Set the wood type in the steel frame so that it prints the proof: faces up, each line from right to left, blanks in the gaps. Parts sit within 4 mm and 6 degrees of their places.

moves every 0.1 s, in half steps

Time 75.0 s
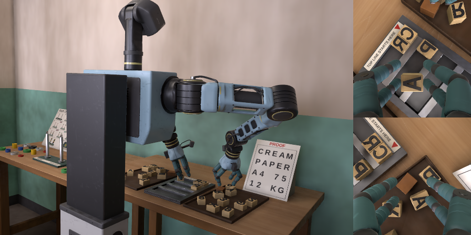C507 R557607576489591539596500528047t519468631i519531631m481531631r481469631e581517492 L514604588540591506492510401035t519526631i519474631m481474631r481527631e441513626

R523506490500428500500 L555506473499612498500e536468485
R518506491500440500500e500508503 L546504478499590498500e532484486
R512506493500456500500 L534502485498566497500r500495500e526496488
L517502492499536496500e512500493
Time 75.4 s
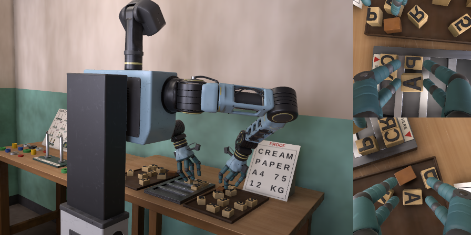C507 R560609575476591533581500559047t519468631i519531631m481531631r481469631e581518492 L522605584538591485442510419035t519526631i519474631m481474631r481527631e447509623

R499498498502490499500 Le508498497
R496498498e500502503 L499498498499504498500r500495499
Re500502503 L497498500m500505499
hold
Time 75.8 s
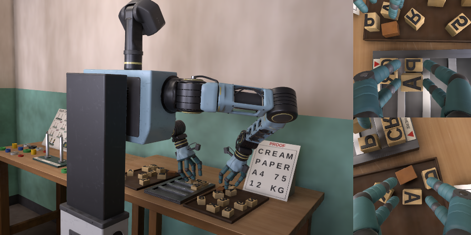C507 R560608575475591533579500561047t519468631i519531631m481531631r481469631e581518492 L522605584538591483439510421035t519526631i519474631m481473631r481526631e448509623

hold
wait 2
L494500499
R494500499 L493500500r500495498
hold
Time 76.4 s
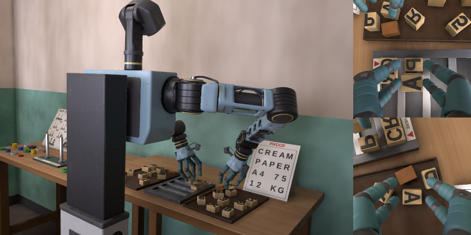C507 R560608575475591533579500561047t519468631i519531631m481531631r481469631e581518491 L522605584538591483440510421035t519526631i519474631m481473631r481526631e448509623

hold
R497498500
Lm500506499
Lr500495499
R497502500 L498506497
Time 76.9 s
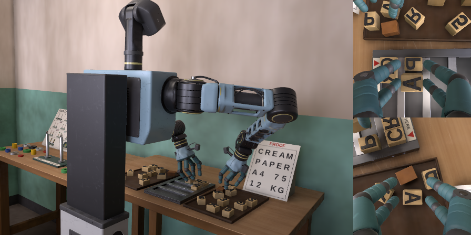C507 R560609575475591533579500561047t519468631i519531631m481531631r481469631e581518491 L522605584538591483440510421035t519526631i519474631m481474631r481526631e447509623

R497510500499498498500 L498522497500498500500e498532504
R498516501 L499530496500496500500e497544502
R498520501 L499530498
R497518500 L499520498r500495500
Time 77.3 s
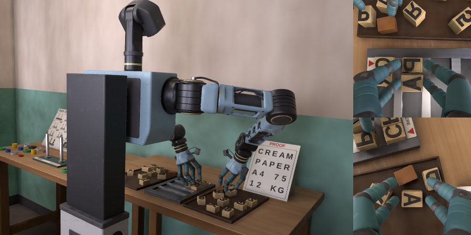C507 R560612575475592532579500562047t519468631i519531631m481531631r481469631e581520493 L522610584538591483441510420035t519526631i519474631m481474631r481526631e447515623

R497512500500500500500 L496510495
R497508500 L495506494498500501500
L496506495495500504500
L499508498492500506500
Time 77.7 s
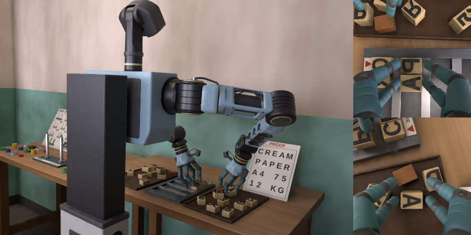C507 R560613575475591532579500562047t519468631i519531631m481531631r481469631e581521494 L522612583537591482441508420035t519526631i519474631m481472631r481525631e448516623

L501508502490500507500r500496499
L503506500490500507500m500508498
hold
Lm500509498r500497499
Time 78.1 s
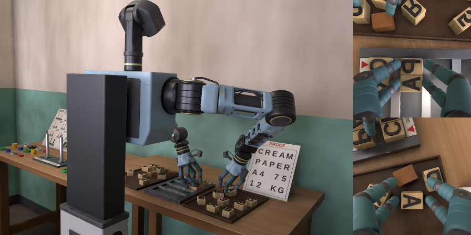C507 R560613575475592532579500562047t519468631i519531631m481531631r481469631e581521494 L523613583533592477441502420035t519526631i519474631m481473631r481525631e448518622

hold
hold
Rt500505500i500495500m500495500r500505500 L496500498t500506500i500494500m500503499r500503500
R498500497 L495498496m500502499r500505500
Rt500505500i500495500m500495500 Li500495500m500501499r500506500
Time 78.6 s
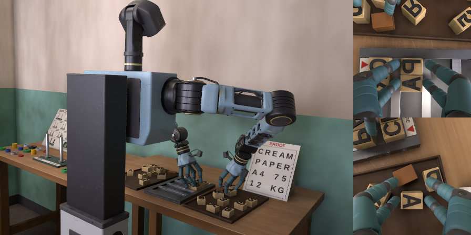C507 R560613575475591532579500562041t519471631i519529631m481529631r481471631e581521494 L523613583533592477441502420043t519530631i519471631m481472631r481527631e448517622

Rt500508498i500488497m500488497r500512497 L496496495m500501499
R497496500t500516495i500475491m500475491r500525491 L496494498m500501499
R497492500t500500501i500501500m500499500r500501500 L496490498
R497478500t500495502i500507502 L497478500m500501500e498482501
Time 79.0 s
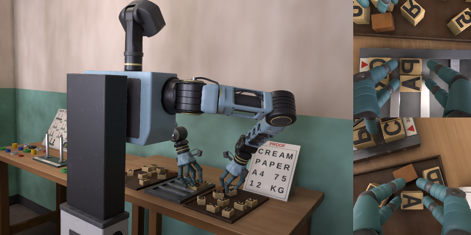C507 R560613575475591532579500562013t519483628i519513627m481525631r481474630e581521493 L522612583533592477441502420046t519531631i519469631m481471630r481531631e448517623

R497466500 L497468502499498498500m500499500
R497456500 L486470521499488498500
R494454499 L471480547500474500500m500497501
R479464499500496500500 L447484585500456500500e417494530
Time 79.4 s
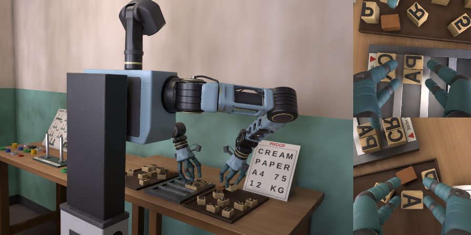C507 R560606575475591532579500562035t519474631i519525631m481527631r481473631e581517491 L521607587535591479446502416047t519531631i519469631m481470630r481531631e445513624

R460476497502494499500r500502500 L428488617500440500500e391504532
R432484496502490496500m500498500 L417490636500430500500e369516529
R408486494504486495500e500498507 L414494641500426500500e372518517
R394492493504484495500e499494528 L412498642498424501500
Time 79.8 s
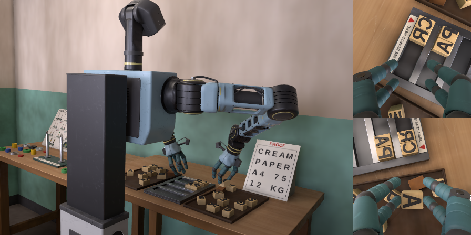C507 R550603574475592532575497566035t519474631i519526631m481527631r481473631e581516491 L508605609541591494484501401047t519531631i519469631m481468631r481531631e423514629

R389496489505482496500r500503500e498494537 L410500643498424501500
R390500491505482496500m500497500 L410504643501424502500
R390504491505482496500 L412504642501424502500
R392508489505482496500m500497499 L412508639500424500500
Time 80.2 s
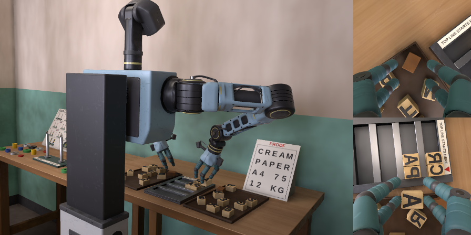C507 R530603573475591532567493574035t519474631i519526631m481527632r481473632e580516499 L492606636539591512530500405047t519531631i519469631m481468631r481531631e405515628

R397510490506484498500r500503499 L414510631500430500500
R417512490506488498500m500497499 L428512607501442502500
R442510494504492499500 L450510576501458502500e490502497
R468508494 L473506541503476500500
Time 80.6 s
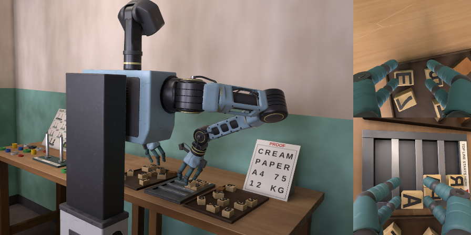C507 R514605572474591532561490578035t519474631i519526631m481527631r481473631e578521507 L478608656532591525563499423047t519531631i519469631m481468631r481531631e398517626

Rm500496499
R498500497500498500500
hold
Rr500504499
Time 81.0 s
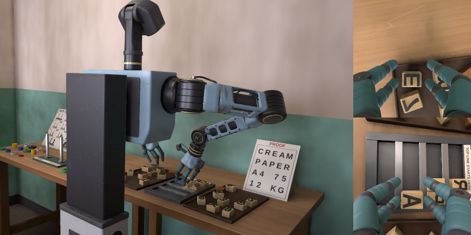C507 R513605572473591532560490579035t519474631i519526631m481526631r481473631e578521508 L477608658531591527567500425047t519532631i519469631m481468631r481531631e398517626

hold
hold
R502500496 L502498499
L503498498
R502500496r500504499
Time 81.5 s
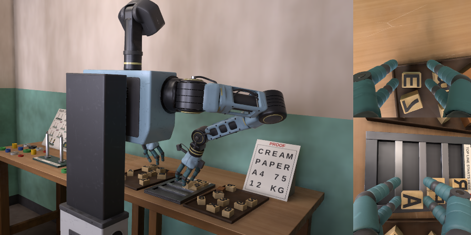C507 R513605571473591532560490579035t519474631i519526631m481526631r481473631e578521508 L477608659531591527567500425047t519532631i519469631m481468631r481531631e398517626

hold
Rm500496499
hold
Rr500505499
R499508498 L499502498
R502522499 L499510498498498501500
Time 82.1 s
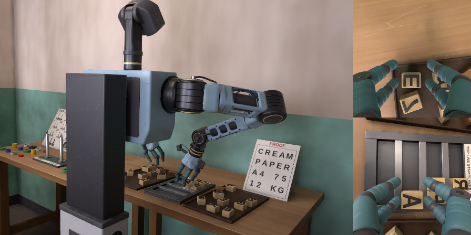C507 R513606572473591532560490579035t519474631i519526631m481526631r481474631e578521508 L477609659530591527567500425047t519532631i519469631m481468631r481531631e398517626

R502530499 L497516500
R502528496 L499520498
R501520494 L499518498
R498512491500500500500m500495500 L499514498
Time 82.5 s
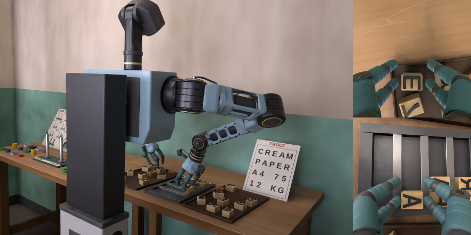C507 R513611571473591532560490579035t519474631i519526631m481526631r481474631e578524508 L477612659530592527567500426047t519532631i519469631m481468631r481531631e400518627

R497506492497500502500 L499508498
R499504496495500504500
R502506499492500506500m500494499 L500502497
R503508500490500507500
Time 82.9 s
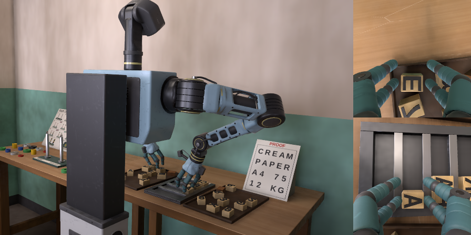C507 R513612571471591529560494580035t519474631i519526631m481528632r481475631e577524509 L477613659530592527567500426047t519532631i519469631m481468631r481531631e400519627

R503506500490500507500m500493498e496490515
R503504500
Rm500493498r500503499
Rm500493498
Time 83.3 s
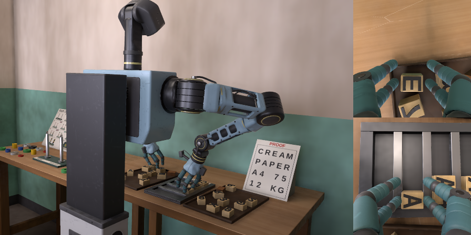C507 R514613571469591525560498580035t519474631i519526631m481527631r481474631e577523510 L477613659530592527567500426047t519532631i519469631m481468631r481531631e400519627

hold
hold
R499498496t500494500i500506500m500499499r500497500 Lt500495500i500505500m500505500r500496501
Rm500500499
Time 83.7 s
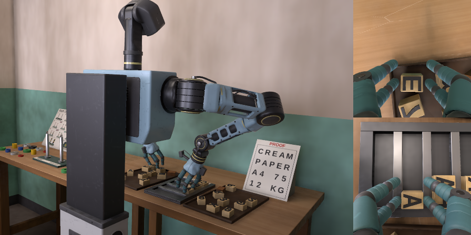C507 R514613571469591525560498580040t519472631i519528631m481527631r481473631e577523510 L477613659530592527567500426043t519530631i519470631m481470631r481530631e400519627

Rm500501499r500496500 Lt500495500m500505500r500495500
R498496497m500501500r500496500 Lt500496499i500506499m500506499r500494499
R498494497m500502500 L499496498t500490497i500515496m500515496r500485496
R498490497 L499492498t500500499i500501500m500501500r500499500
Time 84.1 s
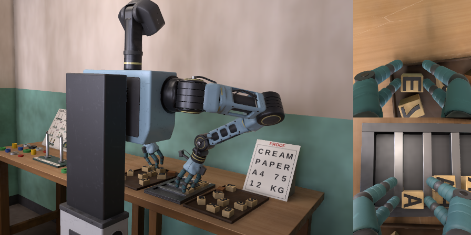C507 R514612571469591526560498580046t519468631i519531631m481529630r481469631e577523510 L477613659530592527567500426026t519522630i519480630m481474631r481526631e400519627

R500478497m500502500 L499480498t500502501i500497501r500499500
R502468499500502500500m500502501 L500466497
R515470504500514500500 L500456497m500501500
R533480510500530500500 L502454493500502500500
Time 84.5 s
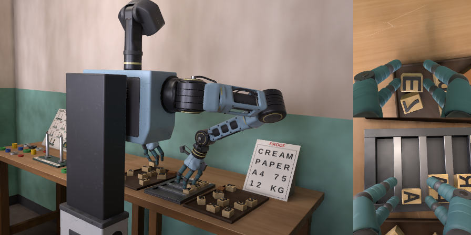C507 R515608572470592527564498577047t519468631i519531631m481531631r481469631e578521509 L477607659530592527567500426035t519526631i519474631m481473631r481527631e398517626

R559486521500552500500 L517464477500514500500
R580488530500570500500 L541476454501532502500m500502500
R593490533500580500500e506506468 L571484418504556502500r500498500e538488514
R598494533501584502500e503508475 L594486389507576502500m500503499e562488518
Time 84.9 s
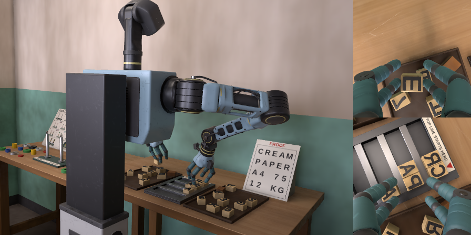C507 R530606577484592536590499543047t519468631i519531631m481531631r481469631e579521502 L486603649535591521548502412036t519526631i519474631m481473632r481527631e400515627

R600498532501586502500e502508483 L608490371507588502500e579490515
R599500531501586502500 L610496364506592501500e591496514
R599500531502586499500 L609500362504592499500m500503499r500497500e603500510
R599502531502584499500 L607502363506592498500e611502504
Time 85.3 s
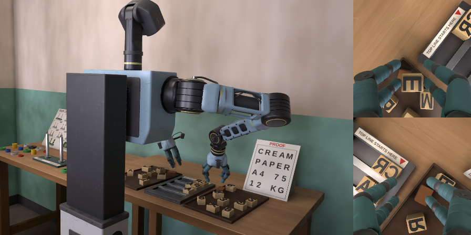C507 R548606583504592540600500491047t519468631i519531631m481531631r481469631e580523500 L506603625540591503493506400036t519526631i519474631m481474631r481527632e415513629

R596508527502584499500 L604506366506590498500
R591510527502580499500 L598510371505586496500r500496499
R573512520502564499500 L579512395502570496500
R551510514502546499500 L555510423502552496500
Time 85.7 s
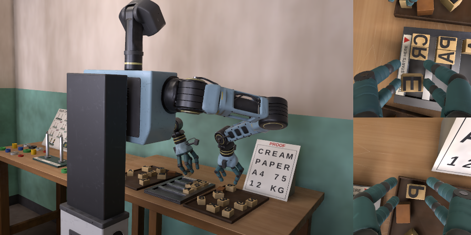C507 R564608588521591535585501448047t519468631i519531631m481531631r481469631e578526503 L522605604538591486447510416036t519526631i519474631m481473631r481527631e435516627

R526506508500526497500 L529506458500528497500
R510500503 L510502480500512497500r500496499
hold
R497498500500500500500 L497498500m500504500
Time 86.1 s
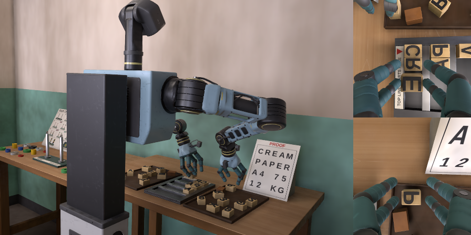C507 R567608589524591533581500441047t519468631i519531631m481531631r481469631e578527505 L525605600538591483440511421036t519526631i519474631m481473631r481526631e439518626

hold
Lr500496499
hold
hold
R496498498
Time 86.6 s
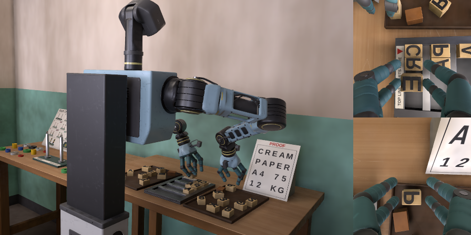C507 R567609589524591533581500441047t519468631i519531631m481531631r481469631e578527505 L525605600538591483440510421036t519526631i519474631m481473631r481526631e439518626

L496500501m500505499
R497498500
hold
hold
Lm500505499
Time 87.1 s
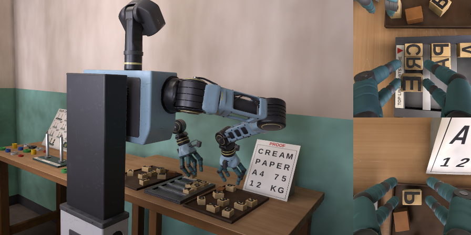C507 R567608589524591533581500441047t519468631i519531631m481531631r481469631e578527505 L525605600538591483440510421036t519526631i519474631m481473631r481526631e439518626

hold
L499506496
L502522493502500503500m500506499
L502532493r500496499
L502530493504498502500
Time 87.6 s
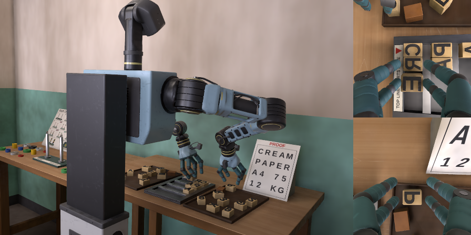C507 R567608589524591533581500441047t519468631i519531631m481531631r481469631e578527505 L525609600537592484440510421036t519526631i519474631m481474631r481526631e441520625

L500520493
L498510494500500500500m500505498r500495498
L495504494497500502500
L496504495495500504500
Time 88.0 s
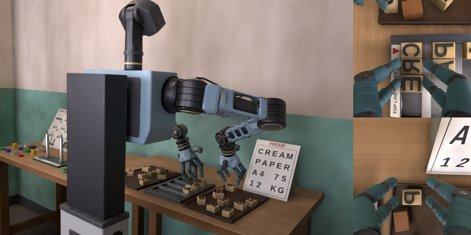C507 R567608589524591533581500441047t519468631i519531631m481531631r481469631e578527505 L525611599536592484440510421036t519526631i519474631m481473631r481526630e442521625

L499506498492500506500
L503508500489500508500m500508499
L503508500489500508500r500498500
hold
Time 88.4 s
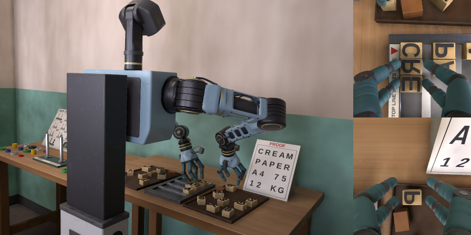C507 R567608589524591533581500441047t519468631i519531631m481531631r481469631e578527505 L526613599532592479440503420036t519526631i519474631m481472631r481525630e443524624

Lm500509499
hold
Lr500498501
hold
Lt500506500i500494500m500503499r500504501
L498500497m500502499r500506501
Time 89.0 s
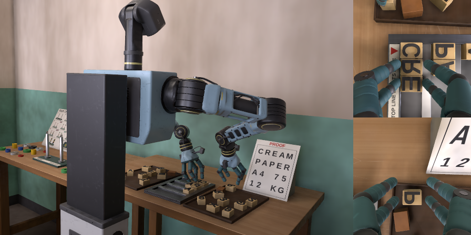C507 R567608589524591533581500441047t519468631i519531631m481531631r481469631e578527505 L526613599531592478440501420037t519527631i519473631m481473631r481525631e443524624

L498498497i500495500m500501499r500507500
L495498496m500501499r500507500
L495496496m500501499r500506500
L496492498m500501499r500502500
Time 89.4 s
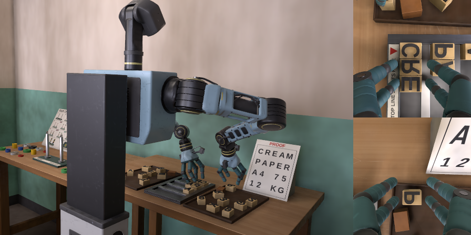C507 R567608589524591533581500441047t519468631i519531631m481531631r481469631e578527505 L526613599531592478440501420047t519532631i519469631m481471631r481532631e443524624

L499484498m500501499r500499500
L499472498r500499500
L486466498m500499500r500499500e486474508
L462470496499504498500m500497501e468474514
